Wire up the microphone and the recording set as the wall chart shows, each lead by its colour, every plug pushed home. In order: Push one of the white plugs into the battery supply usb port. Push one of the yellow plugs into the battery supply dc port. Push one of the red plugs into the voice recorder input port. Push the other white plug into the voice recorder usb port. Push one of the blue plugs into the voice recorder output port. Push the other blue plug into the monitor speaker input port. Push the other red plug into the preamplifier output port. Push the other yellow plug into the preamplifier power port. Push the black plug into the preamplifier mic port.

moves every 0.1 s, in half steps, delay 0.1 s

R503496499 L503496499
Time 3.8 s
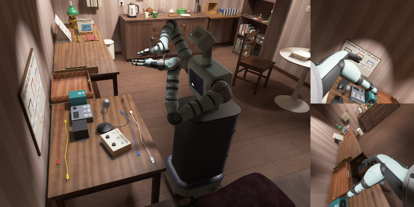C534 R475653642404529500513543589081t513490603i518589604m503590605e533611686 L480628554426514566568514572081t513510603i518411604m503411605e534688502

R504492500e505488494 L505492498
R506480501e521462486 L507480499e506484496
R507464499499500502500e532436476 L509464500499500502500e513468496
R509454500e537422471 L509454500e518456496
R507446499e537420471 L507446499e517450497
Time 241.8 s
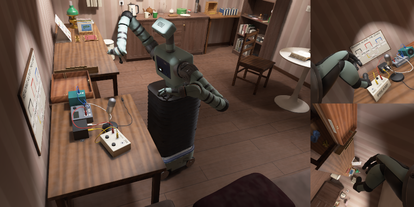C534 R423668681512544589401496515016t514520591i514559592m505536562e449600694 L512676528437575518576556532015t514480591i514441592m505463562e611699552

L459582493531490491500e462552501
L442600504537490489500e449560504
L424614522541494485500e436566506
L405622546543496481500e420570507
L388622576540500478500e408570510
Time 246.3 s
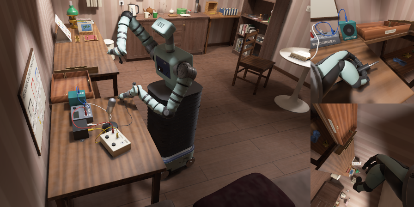C534 R422669681512544589401496515016t514520591i514559592m505536562e449600694 L441743635483576563595496532003t515472590i515451591m506463555e531732575

L519428449t501489494i502511494
L526438430497502501500t501487493i502513492m500499498
L530452417494504504500t502485492i502515490
L530460414487510507500t503483491i503517489
L526466417481516511500t503481489i503518487
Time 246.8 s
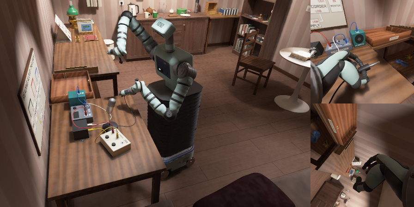C534 R422669681512544589401496515016t514520591i514559592m505536562e449600694 L447727618482578560595499530003t515473590i517451592m506462553e533727563

L519470422475518514500i503519487
L515472429474518516500i504518487
L515474434474520516500t502482490i504517489
L516476437471520517500t502486493i503513492
L515474438473520518500t501491496i502509495m500499499
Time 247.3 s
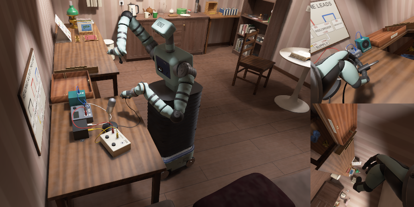C534 R422669681512544589401496515016t514520591i514559592m505536562e449600694 L452720597479588544598518510003t515473590i515452591m506462553e541717546

L515474438474520516500
L515476438472520515500
L514476440474520516500t501491496
L516474441474520516500m500501501
L516474441473520518500t501490495i501510494
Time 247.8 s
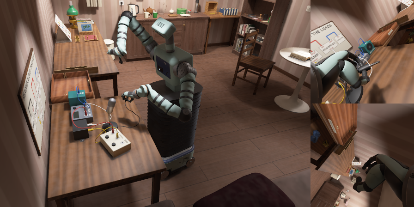C534 R422668681512544589401496515016t514520591i514559592m505536562e449600694 L456714578471592525593533485004t515473590i517451592m505461552e552706535

L515476443473520518500t501491496i500509495
L515478443472518515500t501489495i500511493
L516476445472518515500t502487494i500513492
L516476445473520518500t501491496i501509495
L517478444473520518500e530486497
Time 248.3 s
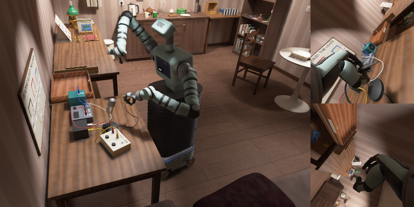C534 R422668681512544589401496515016t514520591i514559592m505536562e449600694 L460708561459591507582540459003t515473590i515452592m505462553e563696529

L516480445471520517500t501489495i502511494
L515482447472520515500t502487493i503513492
L516482445472520515500t502485492i503515491
L513482446471520517500t501489495i502511494m500499499
L513484446473520518500
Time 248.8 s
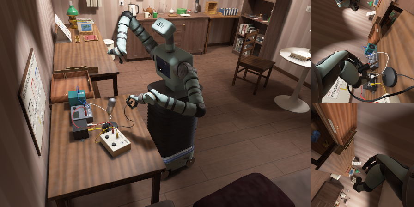C534 R423668680512544589401496515016t514520591i514559592m505536562e449600694 L464703545445583494565538434003t516473590i515452592m505462553e571693529

L511488447473518518500t501487494i502513492
L509490446471518517500t502485492i503515490m500500501
L506492447472520515500t501486493i502514491
L504496448472520515500t501489495i501511493
L499500448471518517500t501487494i502513492
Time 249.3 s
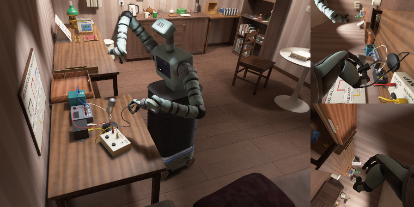C534 R423668680512544589401496515016t514520591i514559592m505536562e449600694 L465700529430570486544527415004t515473590i516452592m505462553e572696531

L496502449471518517500t502488494i502512492m500500499
L494506450471518517500t501487494i502513492
L489510450472518515500t502485493i503514491
L482520446475518514500t502483491i504516489
L479530443478514513500t502481489i503518487m500500501
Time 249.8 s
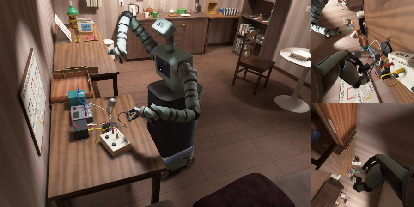C534 R423668680512544589401496515016t514520591i514559592m505536562e449600694 L462703512416552485522507403004t515473590i515452592m505462552e561701532

L479544443485508508500i504518487
L479554447491504504500t502481489
L483554462495502502500
L489550477
L495536488
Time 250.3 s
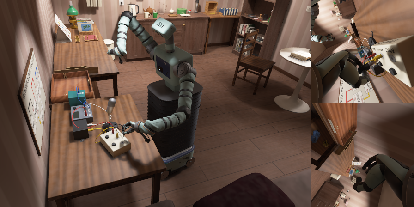C534 R422668680512544589401496515016t514520591i514559592m505536562e449600694 L457716500412546487516501401003t515472590i515452591m505462553e550702533

L499520497
L502508501t502482490i504517488
L502500501498498499500t501487493i503514491m500500499
Lt501491496i502510495
Lt501492496i502509495
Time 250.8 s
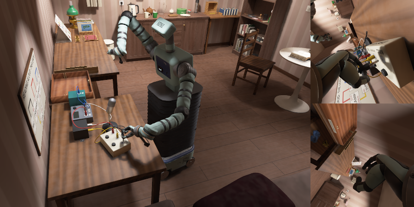C534 R423668680512544589401496515016t514520591i514559592m505536562e449600694 L457721498413546485517500401004t515473590i515452592m505462552e547703534

hold
hold
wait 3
L500494504
hold
hold
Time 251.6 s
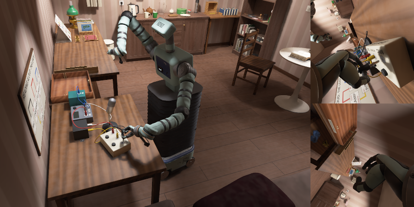C534 R423668680512544589401496515016t514520591i514559592m505536562e449600694 L457721498413546485517500401004t516473590i516452592m505462552e547703534

hold
L498500504503500504500
L496504504506500505500
L496506504506500505500
L496506504506500505500
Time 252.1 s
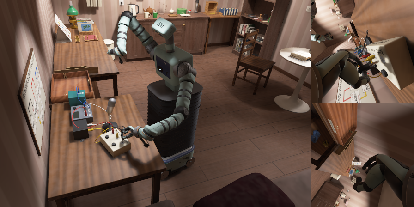C534 R423668680512544589401496515016t514520591i514559592m505536562e449600694 L456722499411544487517504402004t516473590i516452592m505462552e546704535

hold
hold
L501496503
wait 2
L501498503
L502502501
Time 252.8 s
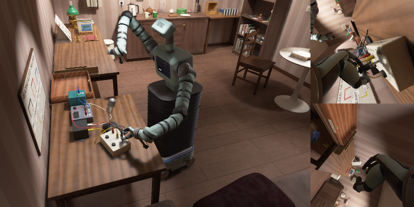C534 R423668680512544589401496515016t514520591i514559592m505536562e449600694 L455723499411543487517506402004t516473590i516452592m505462552e545704535

L502504501
L501504503
L501504503
L501506503
hold
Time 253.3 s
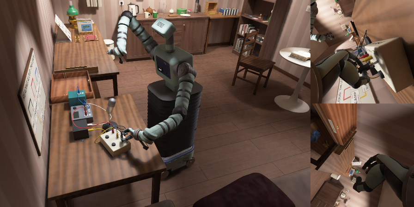C534 R423668680512544589401496515016t514520591i514559592m505536562e449600694 L455725498411543487517506402004t516473590i516452592m505462552e544704535

hold
hold
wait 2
L503496504
L503498504
L503502504
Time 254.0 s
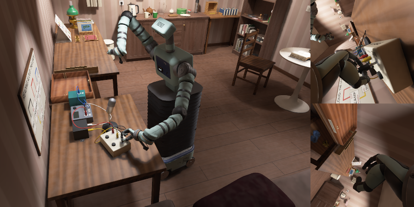C534 R423668680512544589401496515016t514520591i514559592m505536562e449600694 L456726498411543487517506402004t516473590i516452592m505462552e544704535

L503508504
L502512501
L502516501t501490497i501510494m500500501
L502518501t502488495i502512492
L502518501t503486494i503514491
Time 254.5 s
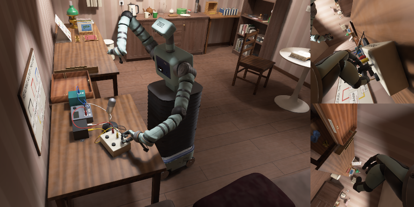C534 R423668681512544589401496515016t514520591i514559592m505536562e449600694 L456729498411543487517506402004t514473590i515452591m505462552e543705536

L502520501t504484493i504515490
L502524501t504482491i504517488
L503526499t505480490i505518487
L503522499i504518487
L503514499t505481490
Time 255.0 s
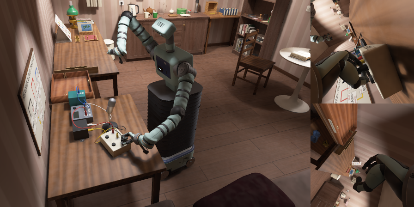C534 R422669681512544589401496515016t514520591i514559592m505536562e449600694 L456733498410543487517506402003t513472590i515452591m505462553e541705537

Lt504481489
hold
L503510499
L502500501
L501490503
L501490503
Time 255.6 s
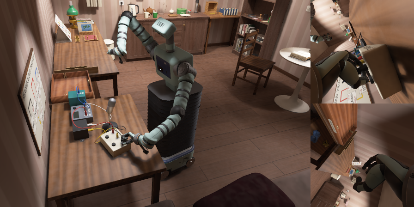C534 R422669681512544589401496515016t514520591i514559592m505536562e449600694 L456733498411543487517506402003t513472590i515452591m505461553e541705537

hold
hold
hold
Lt502485492i503515491
Lt501495498i501506498
Lt500501500i500500501
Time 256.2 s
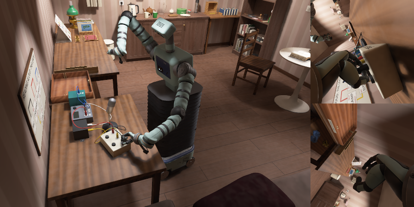C534 R423668680512544589401496515016t514520591i514559592m505536562e449600694 L456733498411543487517506402003t514472590i516452591m505462553e542706537

Lt500501500i500499500
Lt500502500i500499499
Lt500502500i500498499
L501496503t499506501i499494499m500501501
Lt499508500i499489499m500501504
